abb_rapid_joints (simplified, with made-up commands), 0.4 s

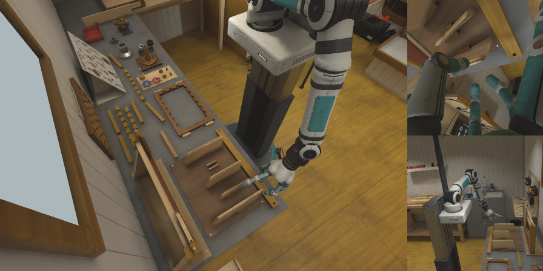R joints -71 65 96 -70 27 47, 338 480 142, 45 0 -89, 1 100 0, 41, tips 0 -29 146, 112 -37 129, 17 23 147, -17 23 147, -113 -36 129. Torso joints 984. Base. Camera 688 615 993, -25 -48 -84, -86 51 -3
MoveAbsJ [-70.9,64.7,96.2,-69.8,26.9,47.0], v10, fine, tool0;
g_MoveTo 41.0;
Set_thumb [0.0,-28.5,146.4];
Set_index [112.5,-36.7,129.4];
Set_middle [17.0,22.8,146.6];
Set_ring [-16.8,23.2,146.6];
Set_little [-112.8,-36.4,129.1];
Set_torso [983.8];
Set_base [0.0,0.0,0.0];

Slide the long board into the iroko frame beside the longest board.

MoveAbsJ [-72.0,65.7,95.8,-70.3,27.2,48.5], v40, fine, tool0;
g_MoveTo 41.5;
Set_thumb [0.0,-28.6,146.4];
Set_index [112.7,-36.9,129.1];
Set_middle [17.7,23.9,146.3];
Set_ring [-16.6,23.8,146.9];
Set_little [-112.9,-36.4,129.0];
